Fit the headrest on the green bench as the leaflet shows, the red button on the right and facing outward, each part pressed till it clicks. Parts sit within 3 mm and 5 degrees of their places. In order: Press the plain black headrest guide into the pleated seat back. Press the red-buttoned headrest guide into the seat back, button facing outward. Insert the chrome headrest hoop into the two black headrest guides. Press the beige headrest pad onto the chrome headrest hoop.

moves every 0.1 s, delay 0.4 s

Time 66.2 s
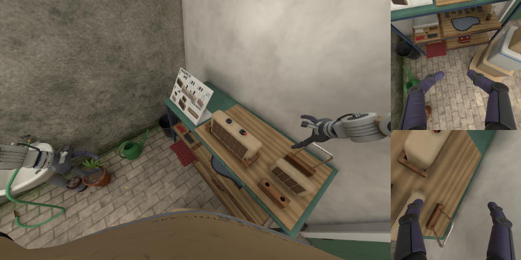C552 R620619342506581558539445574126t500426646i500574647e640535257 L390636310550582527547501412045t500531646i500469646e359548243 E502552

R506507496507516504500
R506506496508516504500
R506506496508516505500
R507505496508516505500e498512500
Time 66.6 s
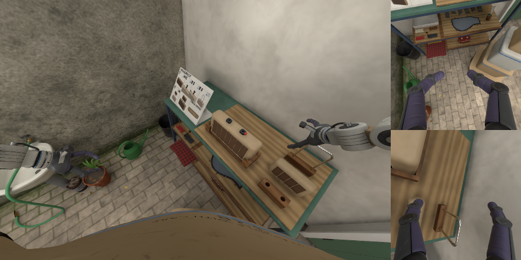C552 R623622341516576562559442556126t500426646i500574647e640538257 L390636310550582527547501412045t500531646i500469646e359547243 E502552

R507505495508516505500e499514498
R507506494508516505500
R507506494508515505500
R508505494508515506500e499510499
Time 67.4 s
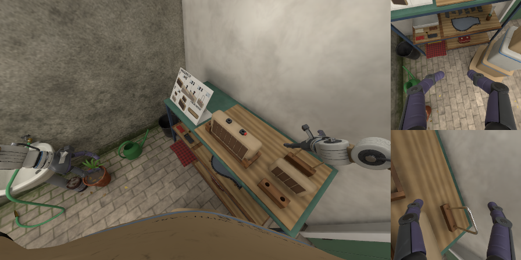C552 R630628338536566566584446508126t500426646i500574647e639547257 L390636310550582527547500412045t500531646i500469646e360548243 E502552

R511505493508515507500e499520487
R511506493508515507500e497523486
R512506493508515508500e496523485
R514506492508514508500e495523485
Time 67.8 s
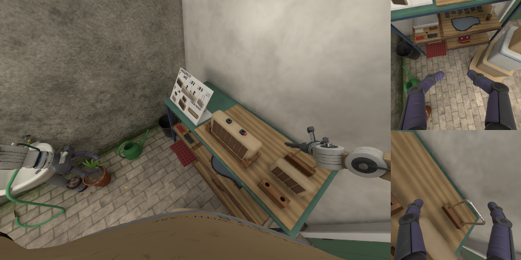C552 R634631336545562564588455482126t500426646i500574647e639553253 L390636310550582527547501412045t500531646i500469646e360548243 E502552

R514506493508514508500e494522485
R515506493507515508500e492524485
R516508493506515509500e490526484
R518508494506515509500e488526485
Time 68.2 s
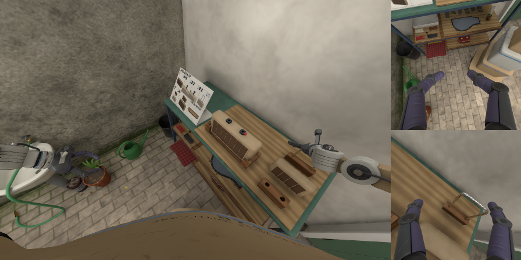C552 R639634333551561561586469458126t500426646i500574647e638563247 L390636310550582527547501412045t500531646i500469646e360548243 E502552

R519508494505515509500e486526487
R519508494505515509500e484525490
R518508494504514509500e484523493
R515506495503512507500e486518497
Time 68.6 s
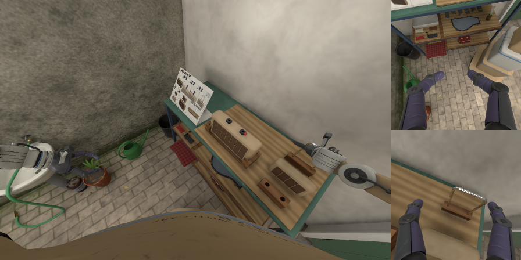C552 R646638331556563554577485438126t500426646i500574647e634573240 L390636310550582527547501412045t500531646i500469646e360548243 E502552

R510504497502508505500e490512500
R505501498e495506501
hold
hold
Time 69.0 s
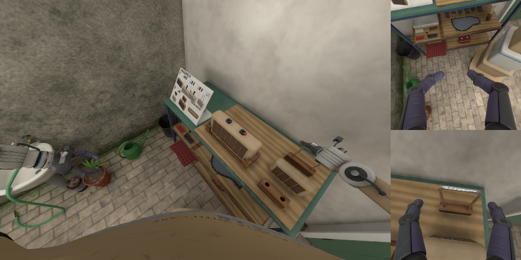C552 R653642328557568546564498423126t500426646i500574647e627582236 L390636310550582527547501412045t500531646i500469646e360548244 E502552

hold
R501499499500501500500
R504501502
R508506506501501500500e492507508
R513511509501501500500e488511511
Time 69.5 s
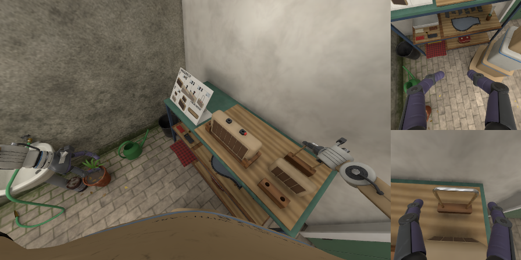C552 R655643328557568545562500421126t500426646i500574647e626584236 L390636310550582527547501412045t500531646i500469646e360548244 E502552

R516515511e486512515
R515515510e487510516
R511511507e490507513
R506506504
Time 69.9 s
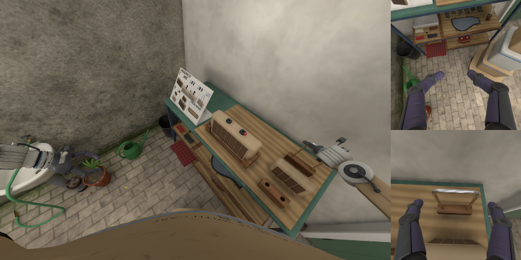C552 R657645330558568544561500420126t500426646i500574647e623587239 L390637310550582527547501412045t500531646i500469646e360549244 E502552

hold
R501499499
hold
Rt500512500i500488500
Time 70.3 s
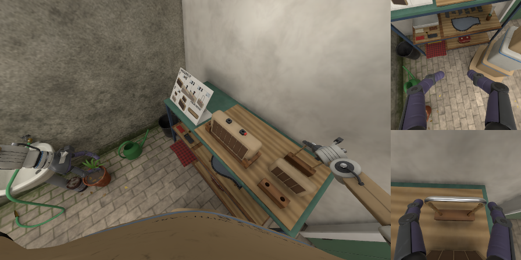C552 R662651334558568544560500420126t500426646i500574647e619590244 L390637310550582527547501412045t500531646i500469646e360548243 E502552

Rt500509503i500488504
Rt500502500i500497500
Rt500502501i500495501
Rt500516502i500474502
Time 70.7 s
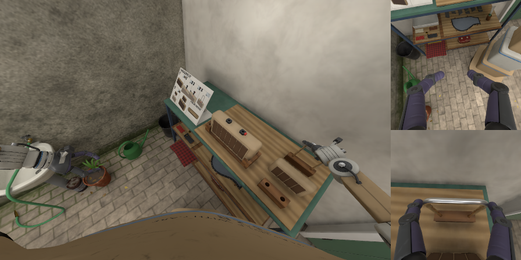C552 R663651334558568544560500420126t500428647i500571647e619590244 L390637310550582527547501412045t500531646i500469646e360548243 E502552

Rt500530503i500453500
Rt500534502i500448498
R500499499t500535501i500448496
Rt500535501
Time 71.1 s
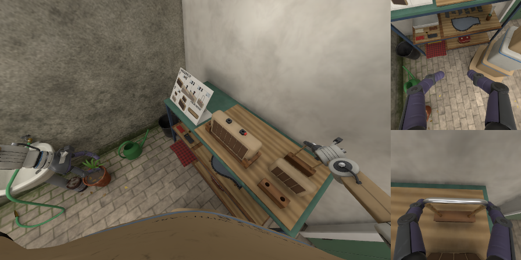C552 R663651334558568544560500420115t500433647i500565648e619590244 L390637310550582527547501412045t500531646i500469646e360548243 E502552

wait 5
R500498498500501500500
hold
hold
R501488499e499501498
R500476499e498503496
R497467501e495505496
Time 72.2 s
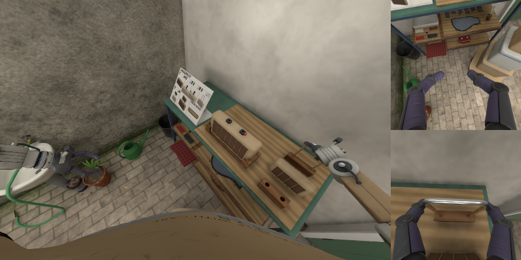C552 R663651334558568544560500420112t500434647i500563648e619590244 L390637310550582527547501412045t500531646i500469646e359548243 E502552

R492464502e492507499
R479464508e491507506
R465467515
R457469519
R456471519
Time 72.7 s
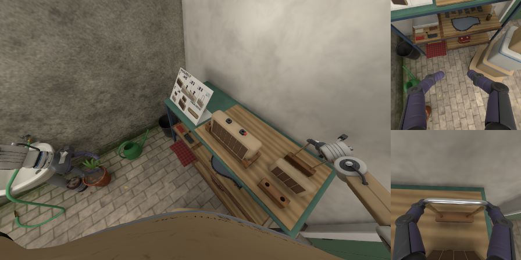C552 R662642334558568544560500420112t500435647i500563647e617592242 L390636310550582527547501412045t500531646i500469646e359548243 E502552

R457473518
R456473518
R455475518
R454476519
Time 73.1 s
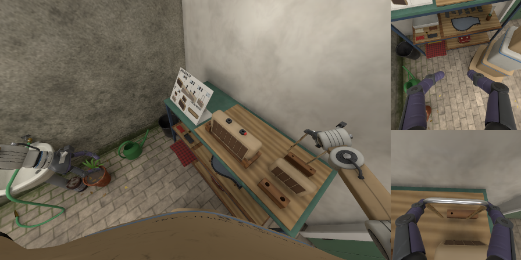C552 R647628341558568544560500420112t500435647i500563647e616591248 L390636310550582527547501412045t500531646i500469646e360548243 E502552

R454477519
R452477520
R452478519
R452479519
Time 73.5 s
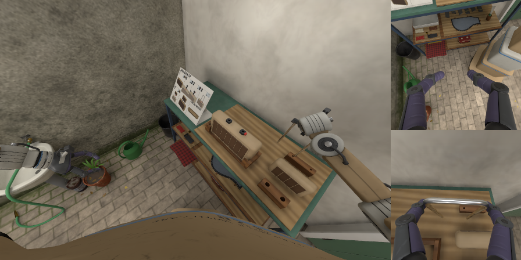C552 R626617350559568544560500420112t500435647i500563647e616586261 L390636310550582527547501412045t500531646i500469646e360548243 E502552

R453480519
R453482519
R452483519
R452484518
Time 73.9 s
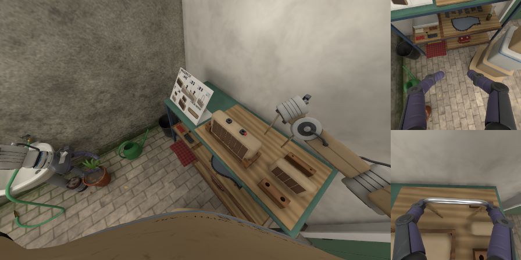C552 R608609357559568544560500420112t500435647i500563647e608580277 L390636310550582527547501412045t500531646i500469646e360548243 E502552

R451485518
R452488518e453481523
R459492515e455483517
R466494512e458486511
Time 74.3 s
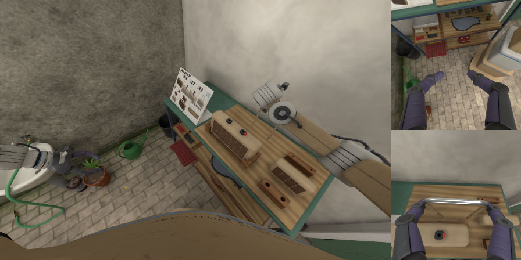C552 R588603366559568544560500420112t500435647i500563647e593575289 L391636310550582527547500412045t500531646i500469646e360548243 E502552

R476497508e467491506
R484497505e476494502
R493498501e486497501
Re493498500
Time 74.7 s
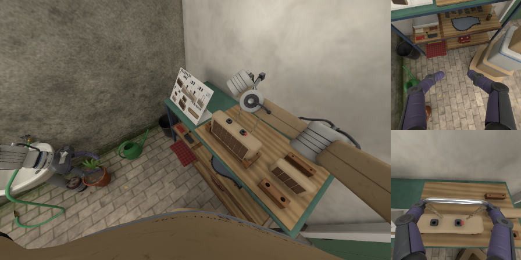C552 R568599373559568543560500420112t500435647i500563647e574568297 L391637310551582527547500412045t500531646i500469646e360548243 E502552

R501498498500499500500
hold
R501499498501499500500
R502501499501498500500
